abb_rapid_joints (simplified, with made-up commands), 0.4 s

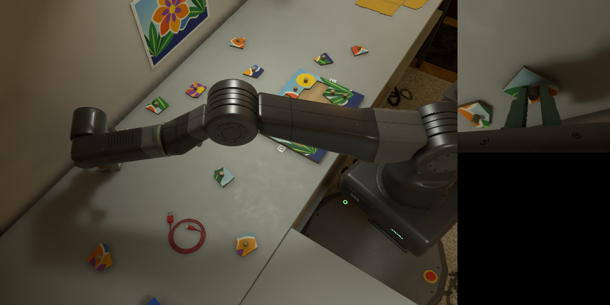R joints 41 83 19 -11 69 -128, 597 -608 24, 0 -24 -97, 100 0 0, 16. Torso joints 468. Base. Camera 653 114 937, -30 -47 -83, -77 63 -8
MoveAbsJ [41.1,83.1,18.9,-11.3,68.7,-128.1], v10, fine, tool0;
g_MoveTo 15.9;
Set_torso [467.5];
Set_base [0.0,0.0,0.0];

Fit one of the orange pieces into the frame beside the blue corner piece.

MoveAbsJ [41.1,82.3,19.2,-11.2,69.3,-128.0], v10, fine, tool0;
g_MoveTo 0.0;
Set_base [-0.1,0.1,0.0];
